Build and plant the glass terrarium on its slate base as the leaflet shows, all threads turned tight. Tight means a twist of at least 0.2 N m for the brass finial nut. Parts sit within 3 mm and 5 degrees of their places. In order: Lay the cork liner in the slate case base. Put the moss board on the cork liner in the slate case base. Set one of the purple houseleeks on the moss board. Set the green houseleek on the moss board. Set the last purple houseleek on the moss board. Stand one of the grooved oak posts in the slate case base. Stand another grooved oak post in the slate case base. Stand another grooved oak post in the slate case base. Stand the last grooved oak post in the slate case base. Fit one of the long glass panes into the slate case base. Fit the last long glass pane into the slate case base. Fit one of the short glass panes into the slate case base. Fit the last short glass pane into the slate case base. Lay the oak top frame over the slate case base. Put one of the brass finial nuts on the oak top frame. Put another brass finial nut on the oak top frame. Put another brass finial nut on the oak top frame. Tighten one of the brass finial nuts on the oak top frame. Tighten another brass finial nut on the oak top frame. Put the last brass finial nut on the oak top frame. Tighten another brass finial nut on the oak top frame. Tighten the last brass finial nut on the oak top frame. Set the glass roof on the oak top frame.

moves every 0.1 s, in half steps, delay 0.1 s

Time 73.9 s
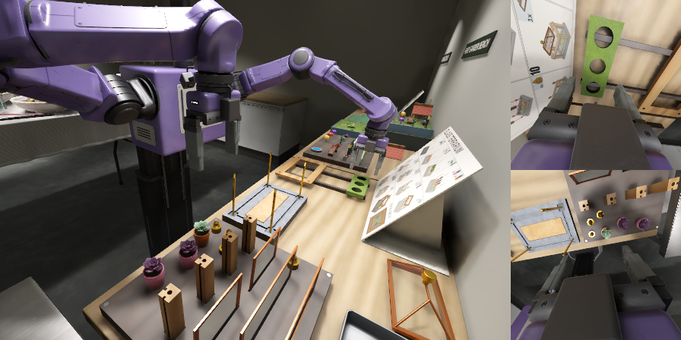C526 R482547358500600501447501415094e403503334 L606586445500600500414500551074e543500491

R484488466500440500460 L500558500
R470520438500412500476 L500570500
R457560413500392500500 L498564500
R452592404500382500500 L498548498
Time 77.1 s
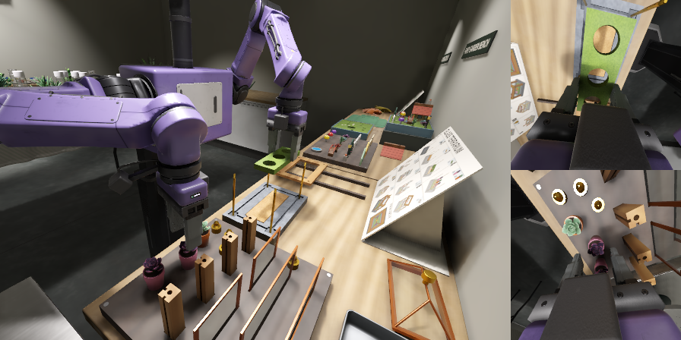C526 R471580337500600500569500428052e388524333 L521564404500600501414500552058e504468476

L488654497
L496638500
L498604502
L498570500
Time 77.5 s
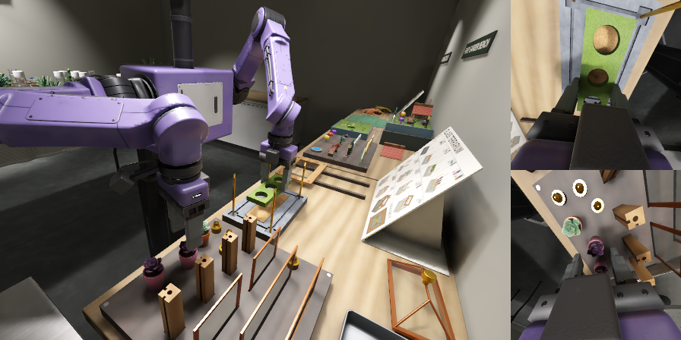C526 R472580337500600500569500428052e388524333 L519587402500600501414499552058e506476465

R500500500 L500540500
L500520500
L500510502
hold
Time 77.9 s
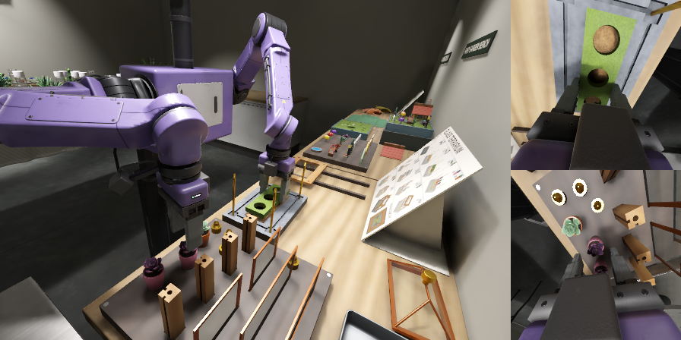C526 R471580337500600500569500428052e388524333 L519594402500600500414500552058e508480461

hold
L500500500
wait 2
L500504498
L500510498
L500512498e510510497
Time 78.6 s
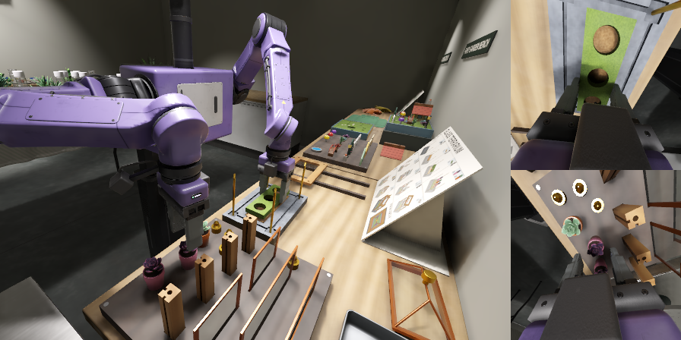C526 R471580337500600500569500428052e388524333 L519595402500600500414500552058e508480461

L500512500e514510500
L500508500
hold
hold
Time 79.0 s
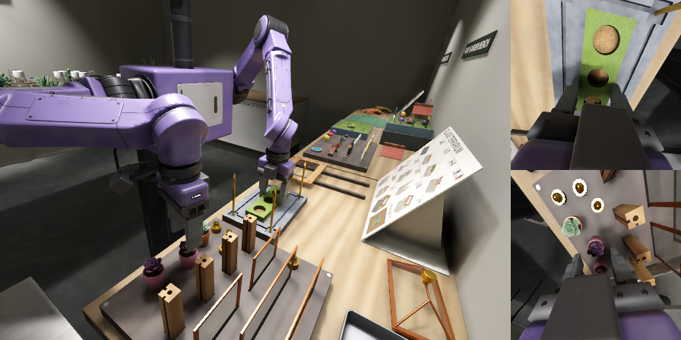C526 R472580337500600500569500428052e388524333 L519597402500600500414500552058e509482460

hold
R502516500 L500502500500500500510
R502532502 L500498500498500500509
R502554502 L500484500
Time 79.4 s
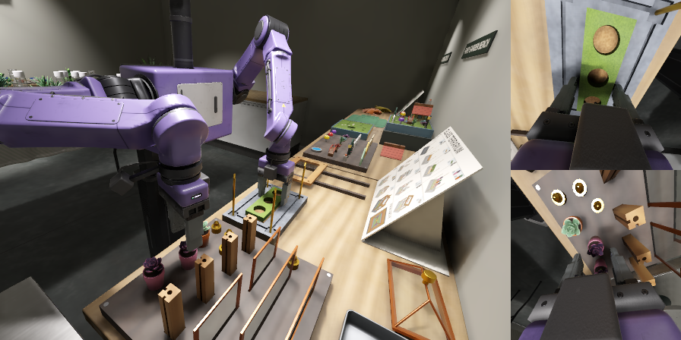C526 R472581337500600500569500428052e388524333 L519597402500600500414500552067e510482460

R500566502 L500460500
R500560502 L502420504
R500544502 L503386510
R500526502 L511364527
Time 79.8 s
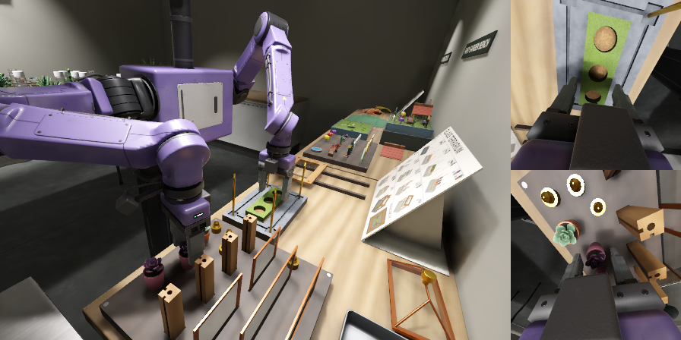C526 R472590337500600500569500428052e389525332 L519590402500600499414500552067e509479463

R500514502500500500497 L521360549502500500500
R500506502500500500496 L534372578
R500502500500500500497 L545392603
L553414624
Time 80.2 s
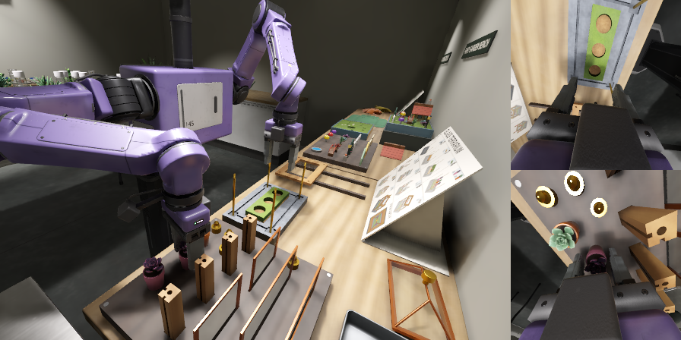C526 R472593337500600500569500428046e389526332 L522568410500600499414501552067e507469477

R500498500500500500497 L558430635
L559440641e507484646
R500498500500500500497 L561444643e527508662
L561448643e547536676
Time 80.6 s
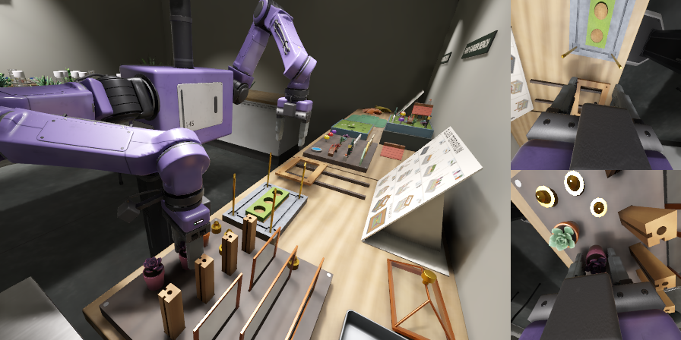C526 R472593337500600500569500428040e389526332 L531557430500600499414501552067e507463498

R502500500498500500497 L561450639e557564681
R502500502 L557460629e551578664
R500498502500500500497 L549470610e542582635
R500484500 L534490576e530568592
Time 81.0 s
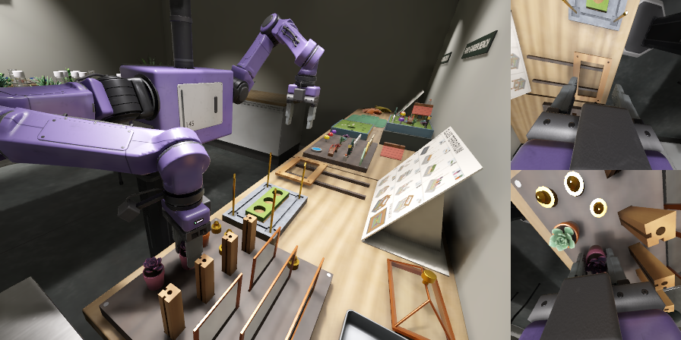C526 R472592337500600500569500428037e389526332 L541549452500600499414500552067e515470526

R498462500500500500497 L521506545e524550553
R502422500500498500500 L510514519e522532524
R507388509500496500500 Le517522512
R523374533500492500500 L502508504
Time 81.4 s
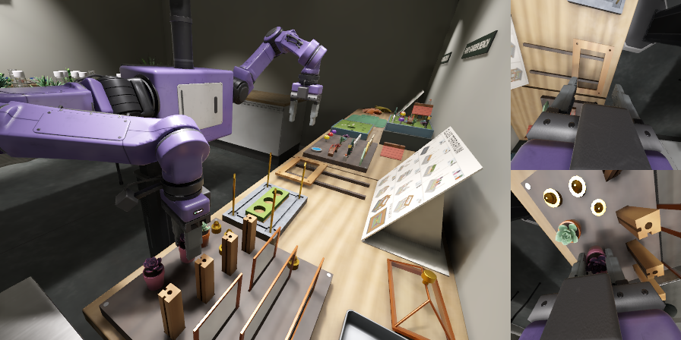C526 R472585337500600500570500428035e388525332 L544549459500600500414500552067e519480538

R542378561500488500500e551458489
R562412593500486500500
R580452613500486502500
R589488626500488502500
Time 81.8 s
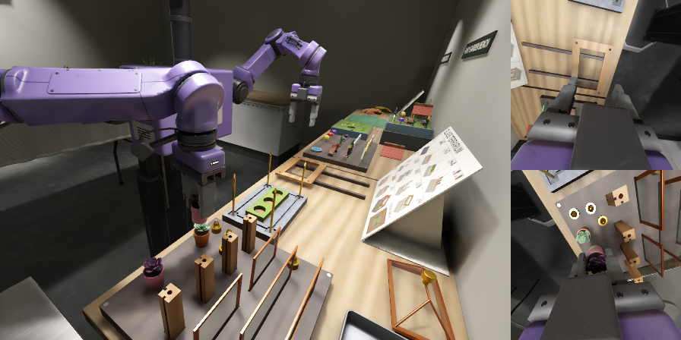C526 R478568347500600500574500433035e394519331 L544550460500600500414500552067e521481539

R593508631500490500500e637452503
R592518635502490500500e642462511
R594522635502490498500e646470524
R594524635502490498500e649474536
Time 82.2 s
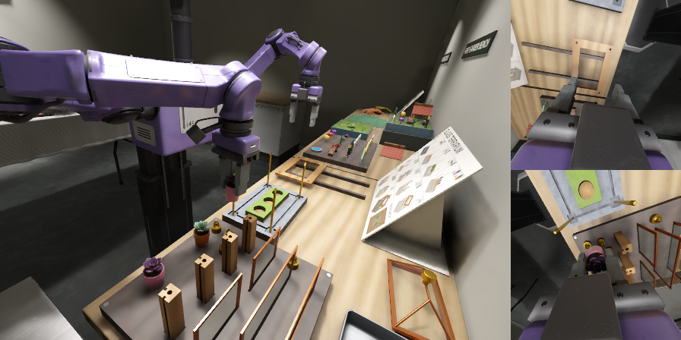C526 R493568367499600499578500437035e415511331 L544550460500600500414500552067e521481539

R594524635502490498500e648480548
R594524635502490498500e644486560
R594524635502490498500e639494569
R592530633500490498500e634504579
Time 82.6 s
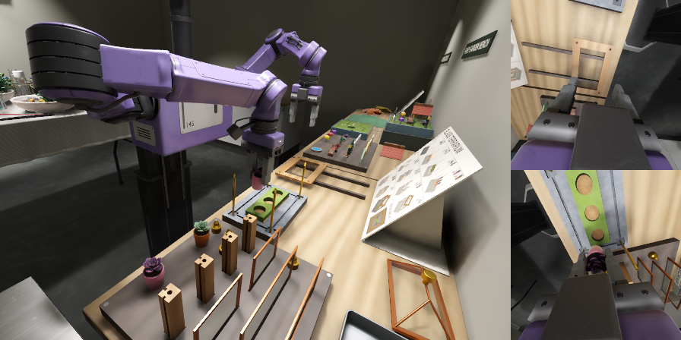C526 R508572388499600500581501441035e438507337 L544550460500600500414500552067e521481539

R587538624500490498500e622516581
R570556598500490498500e597530569
R549568568500490498500e569542548
R528566537e540538524
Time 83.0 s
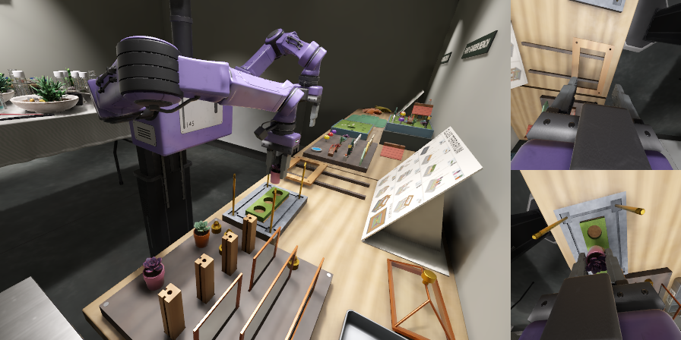C526 R521578406499600499584501446035e459508350 L544550460500600500414500552067e521481539

R512552515 L498498498
R504532502
R500518500
R500508500
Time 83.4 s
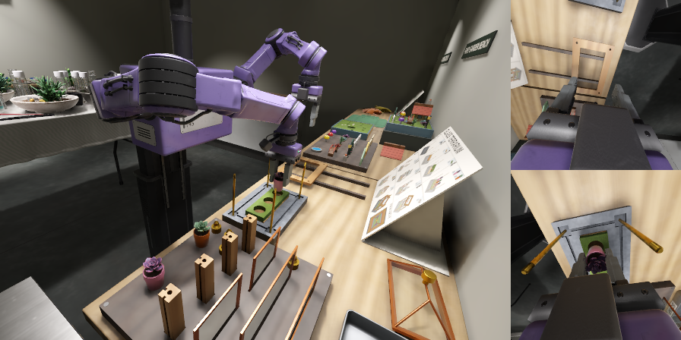C526 R523586409499600499585500448035e464513353 L544550459500600500414500552067e521481539

hold
hold
hold
R500506498
R500512500
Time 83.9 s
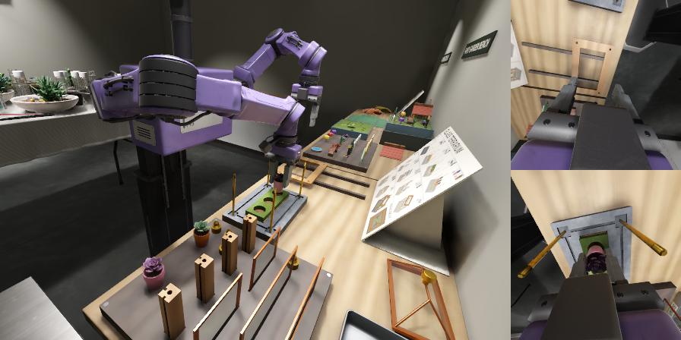C526 R523587410500600500585500448035e464513353 L544550460500600500414500552067e521481539

R500518500
R500518500
R498518500
R498518500
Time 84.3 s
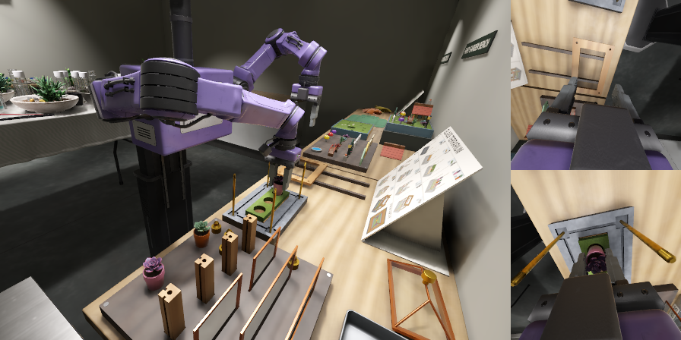C526 R523589410500600499585500448035e465514353 L544550460500600500414500552067e521481539

R498518500
R500516500
R500512500
R500506500
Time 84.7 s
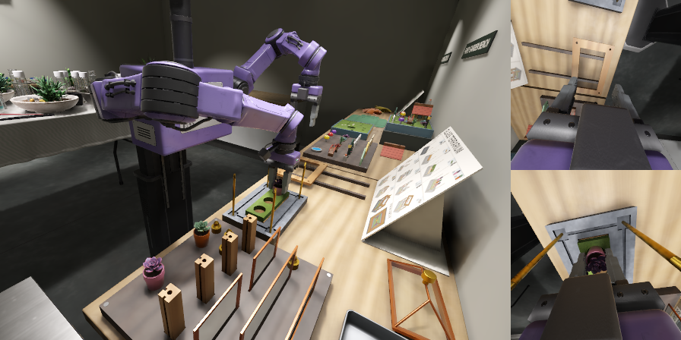C526 R523592409500600500585500448035e465516353 L544550460500600500414500552067e521481539

hold
hold
R500504500502500500511
hold
hold
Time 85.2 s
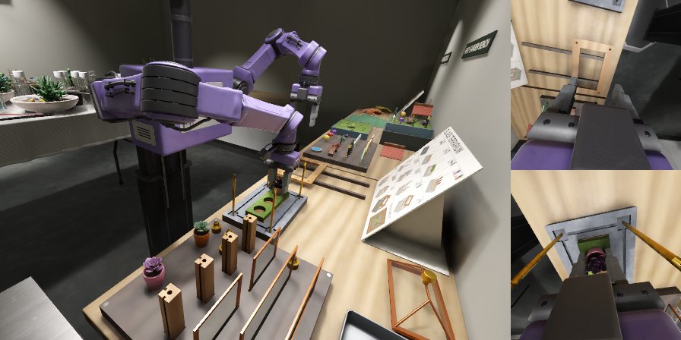C526 R523592409500600500585500448044e465516353 L544550460500600500414500552067e521481539

hold
R500496500
R500480500
R498458498e492482497
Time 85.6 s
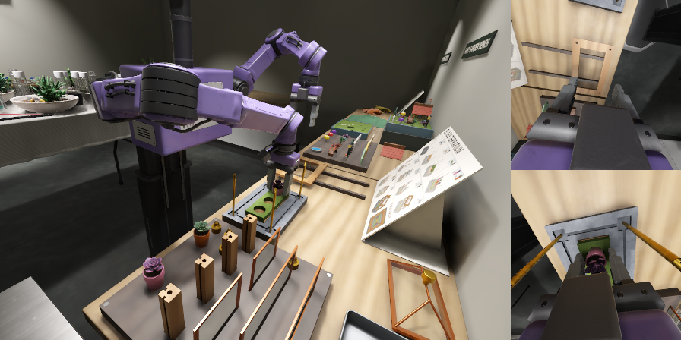C526 R523593410500600500585500448046e465516353 L544550460500600500414500552067e521481539

R496418496e484462496
R489386487500500500506e471444491
R471368467e450430479
R450374442e426436460
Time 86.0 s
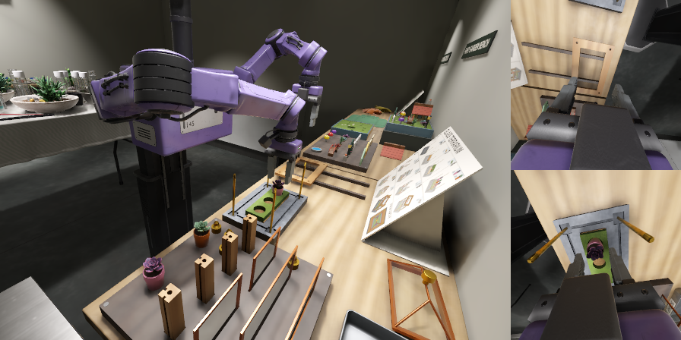C526 R523580408500600500585500448052e463512352 L544550460500600500414500552067e521481539

R427402416e400456439
R409432394e381478427
R398460380e365498423
R393478374e357512428
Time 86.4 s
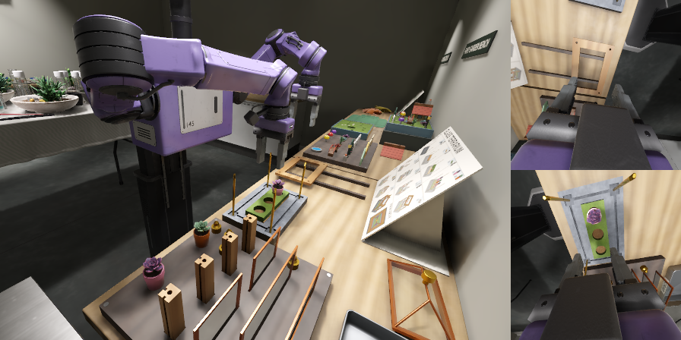C526 R512565396501600501585500448052e449503344 L544550460500600500414500552067e521481539

R391486372e348524437
R391490372e345534449
R389492371e343544463
R391500374e344554475
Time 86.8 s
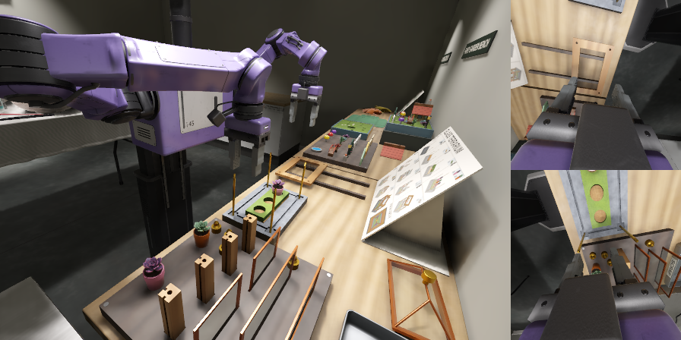C526 R495562376501600501585500448052e425506333 L544550460500600500414500552067e521481539

R396526380
R407556391
R432584420
R455594449
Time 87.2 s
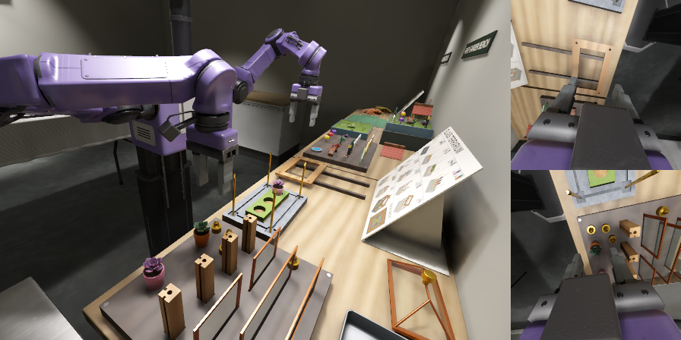C526 R479566357501600501585500448052e402515330 L544550459500600500414500552067e521481539

R478582476498498502500
R491560491
R496534498
R498518500
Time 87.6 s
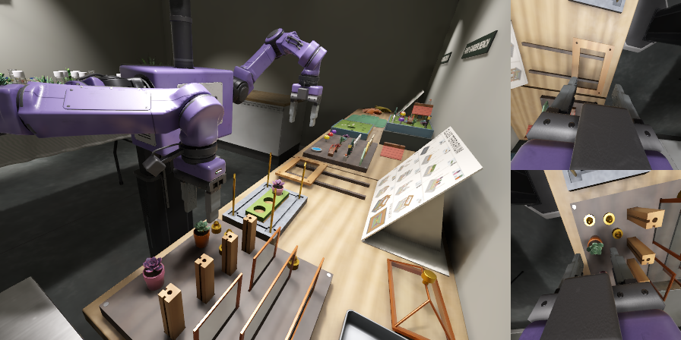C526 R475578353500600500586500448052e394522331 L544550459500600500414500552067e521481539

hold
hold
hold
hold
R500516502
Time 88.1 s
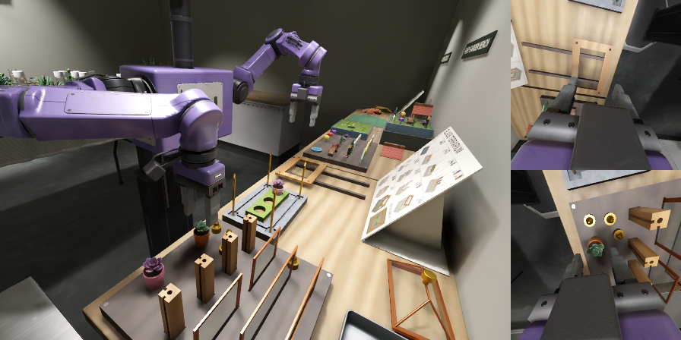C526 R475580352500600500586500449052e394522331 L544550459500600500414500552067e521481539

R500534502
R498556502
R500566500
R498560500
